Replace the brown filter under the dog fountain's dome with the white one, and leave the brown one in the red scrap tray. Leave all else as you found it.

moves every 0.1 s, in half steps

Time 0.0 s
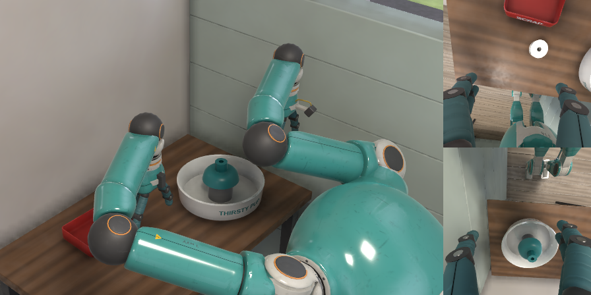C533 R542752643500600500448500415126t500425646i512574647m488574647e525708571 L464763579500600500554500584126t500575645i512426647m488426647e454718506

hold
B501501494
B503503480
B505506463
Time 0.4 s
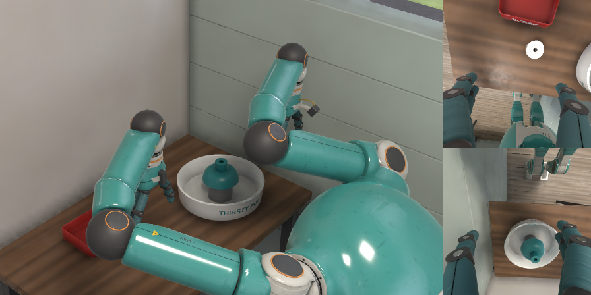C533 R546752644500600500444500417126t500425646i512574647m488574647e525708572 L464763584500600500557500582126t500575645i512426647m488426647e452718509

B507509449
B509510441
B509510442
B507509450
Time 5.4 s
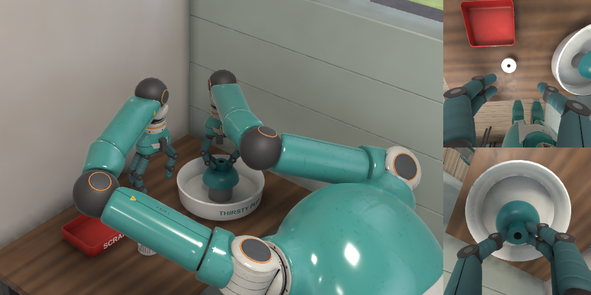C533 R504775653500600500400500501023t500479644i512520646m488519645e524717580 L465758607500600500573500568068t500543646i512458647m488458647e442716537

R498496499500438500500i500482494e506482502
R498496499500418500500m500485495
R498496499499404502500e502494501
R498496499499396502500
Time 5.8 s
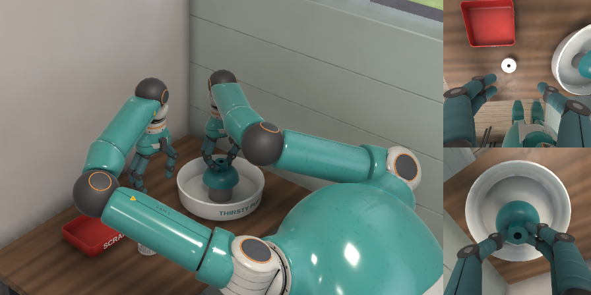C533 R504775653500600500416500446023t500479644i512520646m488519645e525715581 L465758607500600500573500568068t500543646i512458647m488458647e442716537

R498496499500396500500
R500496500500396500500e500500500
R499496497500396500500e496510499
R499496497500398500500
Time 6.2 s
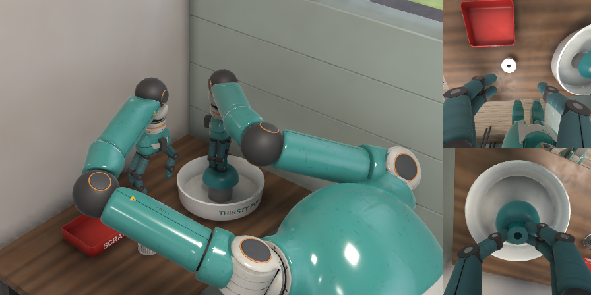C533 R504775653500600500478500402023t500479645i512520646m488519646e524715581 L465758607500600500573500568068t500543646i512458647m488458647e442716537

R501496498500398500500
R501496498500396500500e500500500
R501496498501396498500
R501496498501396498500
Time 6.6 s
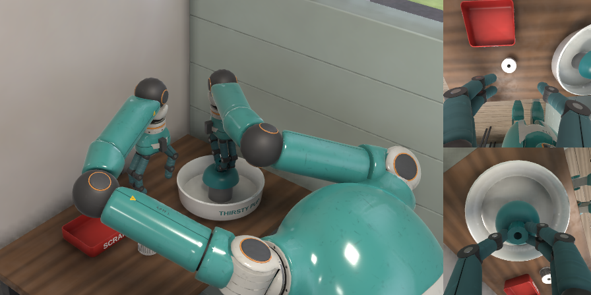C533 R504775653500600500553500415023t500479644i512520646m488519646e525715580 L465758607500600500573500568068t500543646i512458647m488458647e442716537

R503496499498398499500e501500498
R503496499498398499500
R503496499500396500500
R503496499500396500500e502494501
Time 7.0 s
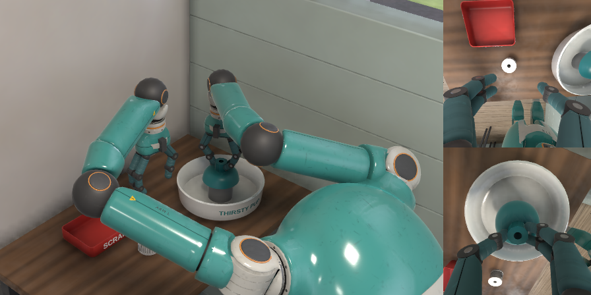C533 R504775653500600500597500477023t500479644i512520646m488519646e525715581 L465758607500600500573500568068t500543646i512458647m488458647e442716537

R502496501500398500500e498506499
R502496501498398499500
R502496501500396500500
R502496501500396500500e500500500
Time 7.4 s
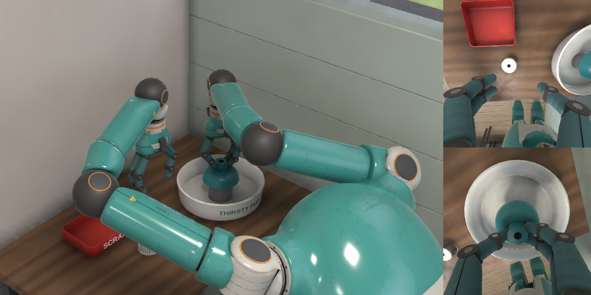C533 R504775653500600500585500552023t500479644i512520646m488519646e525714581 L465758607500600500573500568068t500543646i512458647m488458647e442716537

R502496501500398500500
R501496503500406500500
R501496503500416500500
R501496503500436500500
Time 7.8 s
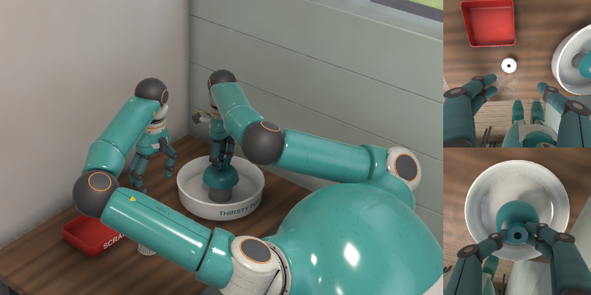C533 R504775653500600500531500595023t500479644i512520646m488519646e525714580 L465758607500600500573500568068t500543646i512458647m488458647e442716537

R501496503500456500500
R501496503500478500500
hold
R501496503500500500500
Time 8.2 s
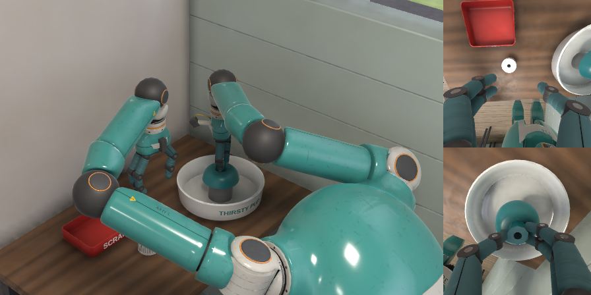C533 R504775653500600500510500599023t500479644i512520646m488519646e525713581 L465758607500600500573500568068t500543646i512458647m488458647e442716537

hold
Rt500517493i500486495m500489496
Rt500506498i500495499m500496499
R499498502500504500500t500499500i500501500m500501500
R499498502500506500500t500498500i500502500m500502500
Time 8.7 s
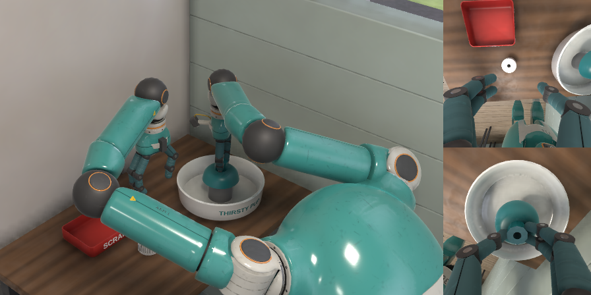C533 R504775653500600500512500599027t500476645i512521646m488520646e525713581 L465758607500600500573500568068t500543646i512458647m488458647e442716537

R500500500500508500500t500498500i500504500m500504500
R500500500500520500500t500497500i500505500m500504500
R500502500500536500500t500493500i500507500m500508500
R500502500500564500500t500493500i500506500m500507500
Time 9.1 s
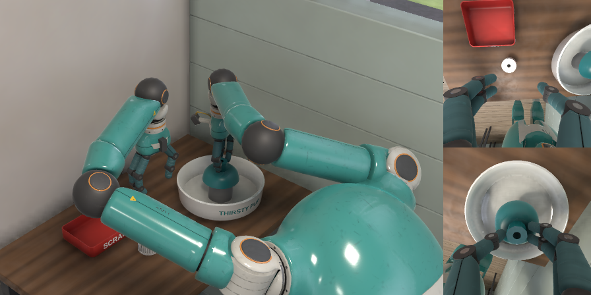C533 R504775653500600500533500595038t500471645i512527646m488525646e525714581 L465758607500600500573500568068t500543646i512458647m488458647e442716537

R500502500500590500500t500496500
R500500500500602500500
R500500500502604501500m500502500
R498500499502604501500
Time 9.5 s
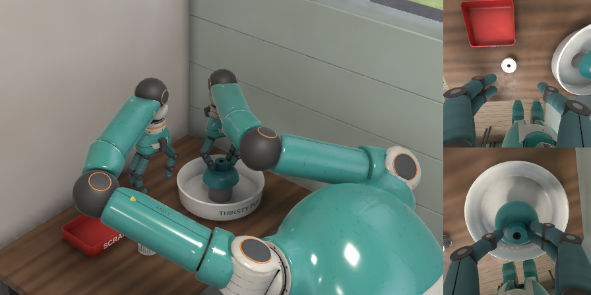C533 R504775653500600500589500546044t500469645i512530647m488529646e524718580 L465758607500600500573500568068t500543646i512458647m488458647e442716537

R500500500500604500500
R500500500500606500500
R500500500500606500500
R500500500500604500500
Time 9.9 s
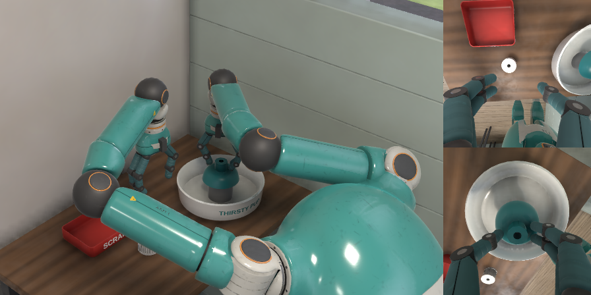C533 R504775653500600500595500468044t500469645i512530647m488530646e524718580 L465758607500600500573500568068t500543646i512458647m488458647e442716537

R500500500500604500500
R500500500500604500500
R500500500500604500500
R500500500500604500500
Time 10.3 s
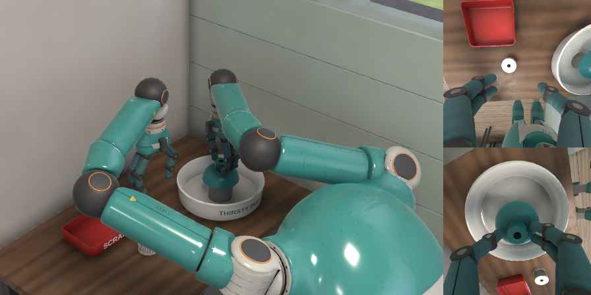C533 R504775653500600500545500411044t500469645i512530647m488530646e524718580 L465758607500600500573500568068t500543646i512458647m488458647e442716537

R500500500501606498500
R500500500501606498500
R500500500502604501500
R500500500502604501500
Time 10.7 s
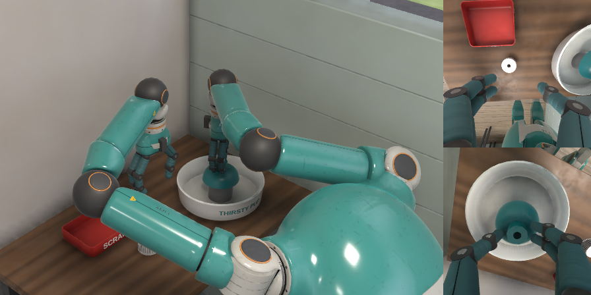C533 R504775653500600500467500405044t500469645i512530647m488530646e524718580 L465758607500600500573500568068t500543646i512458647m488458647e442716537

R500500500500604500500
R500500500500604500500
R500500500500604500500
R500500500500606500500
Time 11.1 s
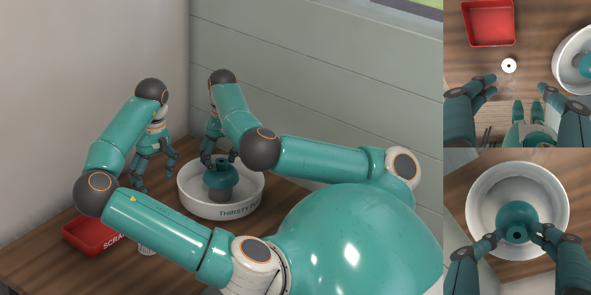C533 R504775653500600500410500457044t500469645i512530647m488530646e524718580 L465758607500600500573500568068t500543646i512458647m488458647e442716537

R500500500502604501500
R500500500502594501500
R500500500500580500500
R500500500500558500500
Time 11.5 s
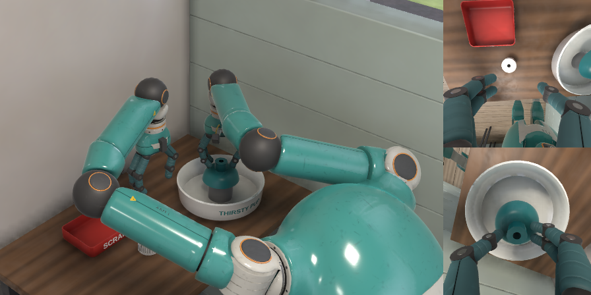C533 R504775653500600500402500521044t500469645i512530647m488530646e524718580 L465758607500600500573500568068t500543646i512458647m488458647e442716537

R500500500500536500500t500504500i500496500m500497500
R500500500500518500500t500511500i500488500m500489500
R500500500500508500500t500511500
Rt500511500i500488500m500489500
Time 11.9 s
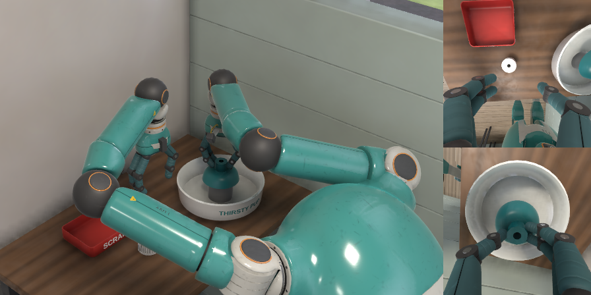C533 R504775653500600500406500534027t500476646i512520647m488521646e524718580 L465758607500600500573500568068t500543646i512458647m488458647e442716537

R500498500500498500500t500502499i500500499m500501500
R500498500500490500500t500510496i500494497m500496498
R499498502500480500500t500519491i500487494m500489495e504488501
R499496502500460500500t500523489i500483493m500485494
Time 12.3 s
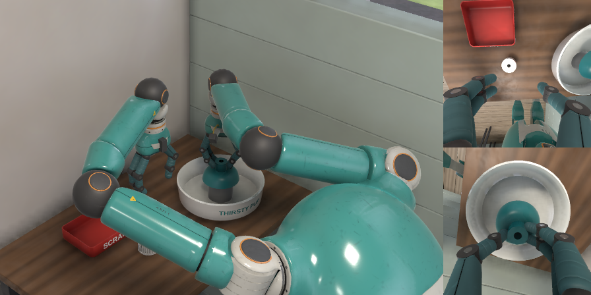C533 R504775653500600500403500523024t500478645i512519646m488520645e524717580 L465758607500600500573500568068t500543646i512458647m488458647e442716537

R497496501500440500500t500522490i500484494
R497496501500420500500t500523491i500482494m500484495
R497494501499404502500
R497494501499398502500
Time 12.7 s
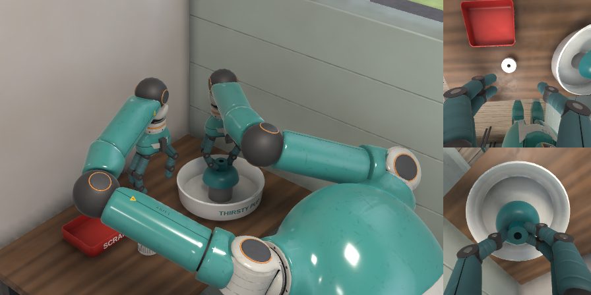C533 R504775653500600500408500461024t500478645i512519646m488519646e525715581 L465758607500600500573500568068t500543646i512458647m488458647e442716537

R498496499500398500500
R498496499500398500500
R498496499500398500500e496510499
R498496499500400500500
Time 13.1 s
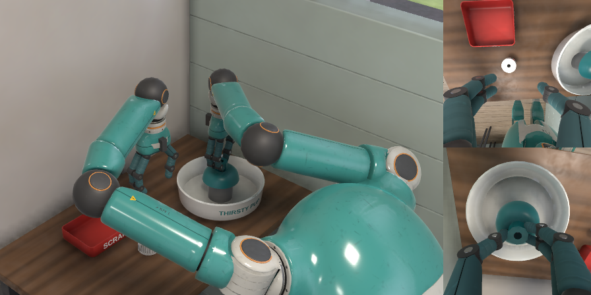C533 R504775653500600500460500408024t500478645i512519646m488519646e525715581 L465757607500600500573500568068t500543646i512458647m488458647e442716537

R498496499500400500500
R499496497500400500500e500500500
R499496497500398500500
R501496498498398499500
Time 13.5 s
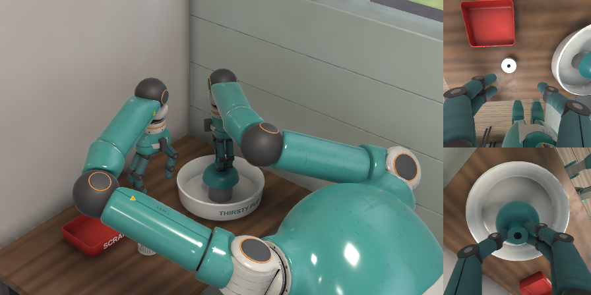C533 R504774653500600500535500406024t500478645i512519646m488519646e525715581 L465758607500600500573500568068t500543646i512458647m488458647e442716537

R501496498498400499500
R501496498500400500500e499504497
R501496498500400500500
R501496498500400500500
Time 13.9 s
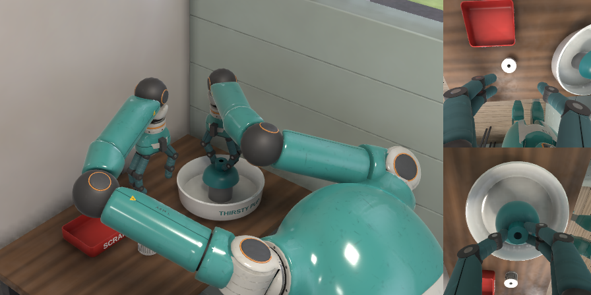C533 R504774653500600500590500455024t500478645i512519646m488519646e525715581 L465758607500600500573500568068t500543646i512458647m488458647e442716537

R503496499500398500500e500500500
R503496499498398499500
R503496499498400499500
R502496501500400500500e502494501
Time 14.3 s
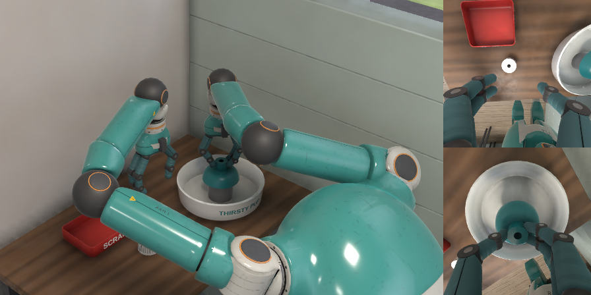C533 R504774653500600500595500530024t500478645i512519646m488519646e525714581 L465758607500600500573500568068t500543646i512458647m488458647e442716537

R502496501500400500500e497510497
R502496501500400500500
R502496501500400500500
R502496501500406500500
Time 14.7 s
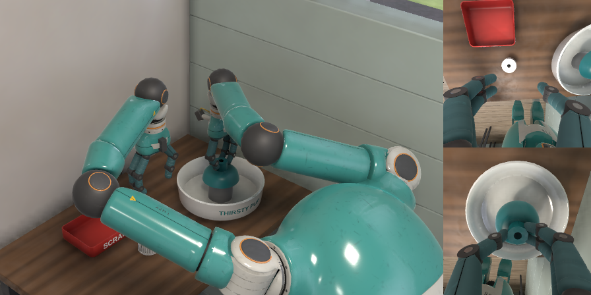C533 R504774653500600500549500587024t500478645i512519646m488519646e525715580 L465758607500600500573500568068t500543646i512458647m488458647e442716537

R502496501500416500500
R501496503500436500500
R501496503500458500500
R501496503500478500500
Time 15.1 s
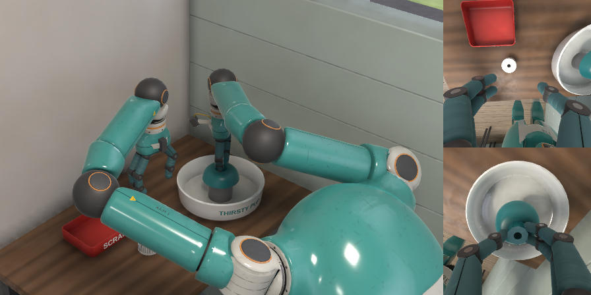C533 R504774653500600500509500600024t500478645i512519646m488519646e525713581 L465758607500600500573500568068t500543646i512458647m488458647e442716537

hold
hold
R501498503t500518493i500487495m500489496
R501498503500502500500t500506498i500495499m500496499
R501498503500506500500t500499500i500501500m500501500
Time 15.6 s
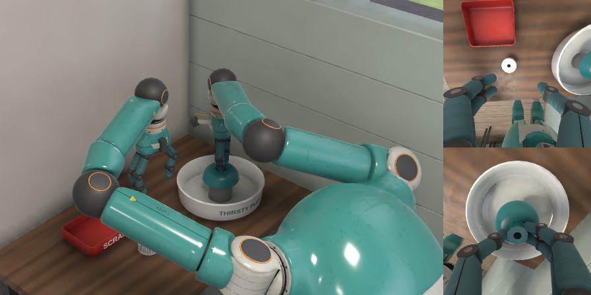C533 R504774653500600500508500600025t500477645i512519646m488520646e525713581 L465758607500600500573500568068t500543646i512458647m488458647e442716537

R501500503500510500500t500498500i500502500m500502500
R502500501500520500500t500498500i500504500m500504500
R500502500501536498500t500497500i500505500m500505500
R498502499501564498500t500493499i500509500m500508500e499506497
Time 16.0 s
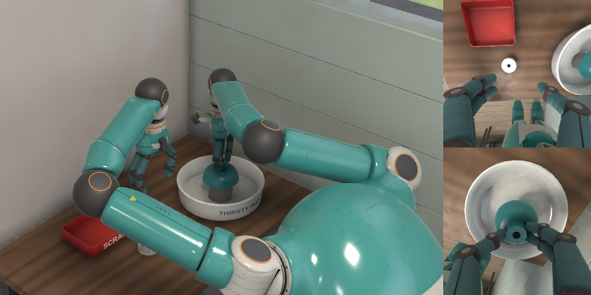C533 R504774653500600500530500595033t500473646i512523647m488524646e525714581 L465758607500600500573500568068t500543646i512458647m488458647e442716537

R498502499500590500500t500494500
R500500500502602501500t500497500
R501500498502606501500
R501500498500606500500m500501500e496512500
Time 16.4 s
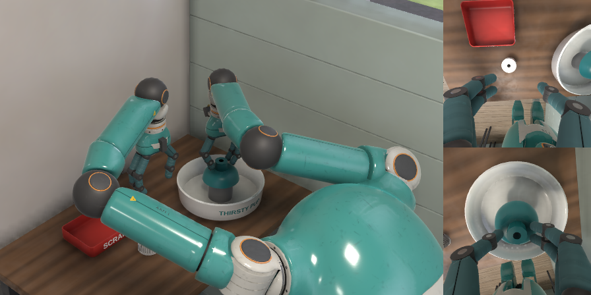C533 R504774653500600500588500547043t500469645i512529646m488529646e524717580 L465758607500600500573500568068t500543646i512458647m488458647e442716537

R500500500500606500500
R499500502502606501500
R500502500502604501500
R500500500500604500500
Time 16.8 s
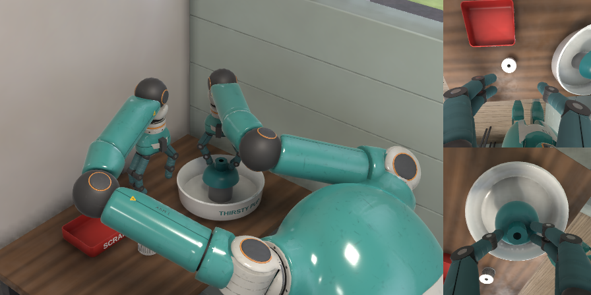C533 R504774653500600500596500471044t500469645i512530646m488529646e524718580 L465758607500600500573500568068t500543646i512458647m488458647e442716537

R500500500500606500500
R500500500500606500500
R500498500500604500500
R500500500500604500500
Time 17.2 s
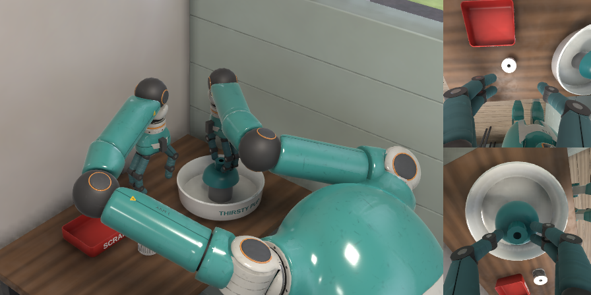C533 R504774653500600500546500411044t500469645i512530646m488529646e524718581 L465758607500600500573500568068t500543646i512458647m488458647e442716537

R500500500502606501500
R500500500502606501500
R500500500500606500500
R500500500500606500500
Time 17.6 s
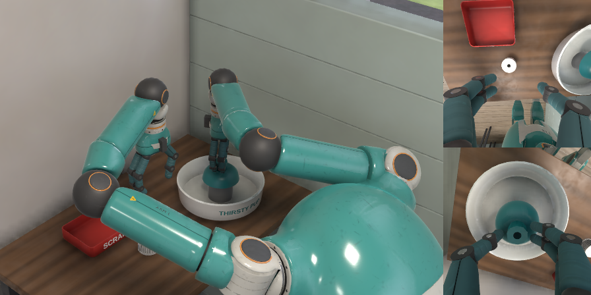C533 R504774653500600500468500405044t500469645i512530646m488529646e524718580 L465758607500600500573500568068t500543646i512458647m488458647e442716537

R500500500500604500500
R500500500500604500500
R500500500500606500500
R500500500500606500500
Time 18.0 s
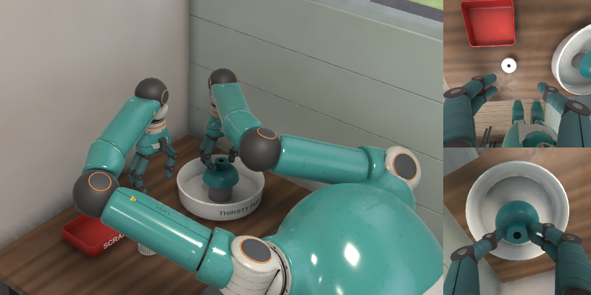C533 R504774653500600500410500457044t500469645i512530646m488529646e524718580 L465758607500600500573500568068t500543646i512458647m488458647e442716537

R500500500500604500500
R500500500500594500500
R500500500500580500500
R500500500500558500500
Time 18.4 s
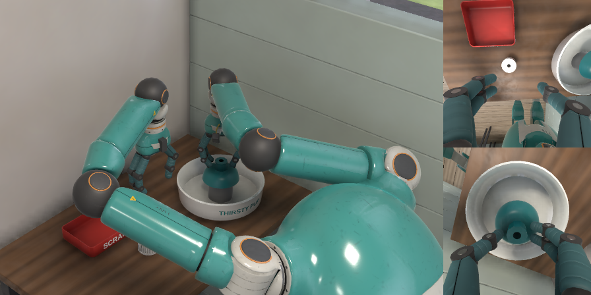C533 R504774653500600500402500521044t500469645i512530646m488529646e524718580 L465758607500600500573500568068t500543646i512458647m488458647e442716537

R500500500500536500500t500504500i500496500m500497500
R500500500500518500500t500512500i500488500m500489500
R500500500500508500500t500512500
Rt500512500i500488500m500489500
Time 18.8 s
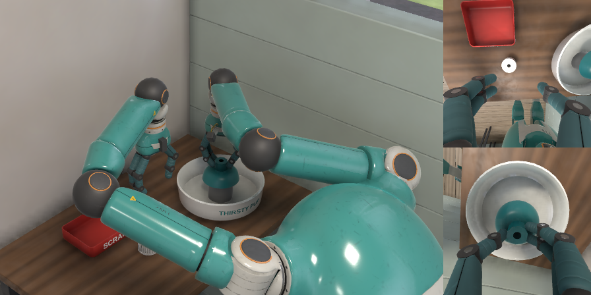C533 R504774653500600500406500533026t500477646i512520647m488521646e524718581 L465758607500600500573500568068t500543646i512458647m488458647e442716537

R500500500500498500500t500502499i500500499m500501500
R500498500500490500500t500510495i500494497m500495497e504486500
R498498499500480500500t500519491i500487494m500488495
R498496499502460501500t500523490i500484494m500484494
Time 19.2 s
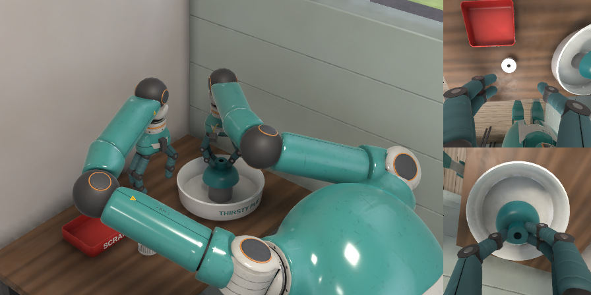C533 R504774653500600500403500522024t500479645i512519646m488520646e524716581 L465758607500600500573500568068t500543646i512458647m488458647e442716537

R497496501502440501500
R499496502500420500500t500524490i500483494m500483494e506484502
R499496502500404500500
R498496499500398500500t500523490e499500502
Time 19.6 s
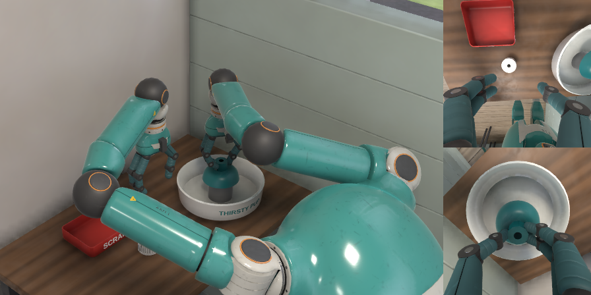C533 R504774653500600500408500460023t500479645i512519646m488520646e525714581 L465758607500600500573500568068t500543646i512458647m488458647e442716537

R498496499500400500500
R498496499500400500500
R498496499500400500500e500500500
R498496499498400499500
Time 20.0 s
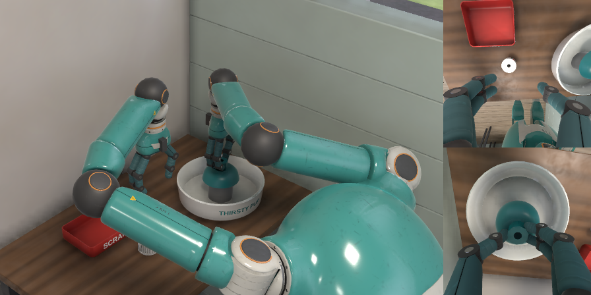C533 R504774653500600500460500408023t500479645i512519646m488520646e525715581 L465758607500600500573500568068t500543646i512458647m488458647e442716537

R498496499498398499500
R499496497500398500500e499504497
R501496498500400500500
R501496498500400500500
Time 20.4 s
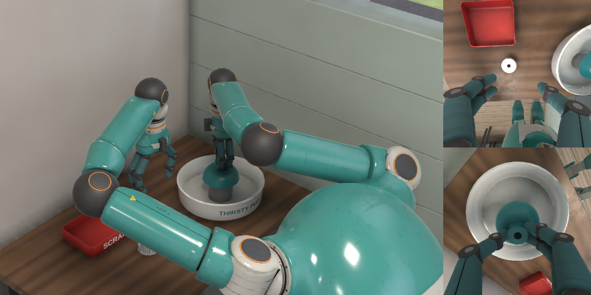C533 R504774653500600500535500406023t500479645i512519646m488520646e525715581 L465758607500600500573500568068t500543646i512458647m488458647e442716537

R501496498500400500500
R501496498500400500500e497506501
R501496498498398499500
R501496498498398499500
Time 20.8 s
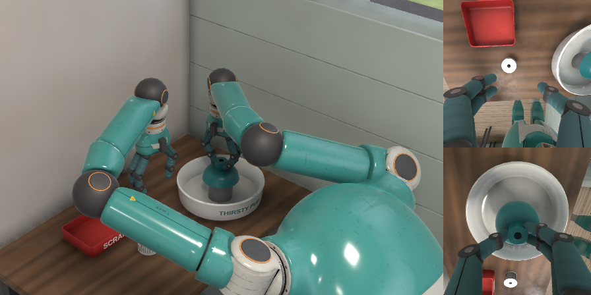C533 R504774653500600500590500456023t500479645i512519646m488520646e525715581 L465758607500600500573500568068t500543646i512458647m488458647e442716537

R503496499500400500500e500498500
R503496499500400500500e499504497
R503496499500400500500
R502496501498400499500
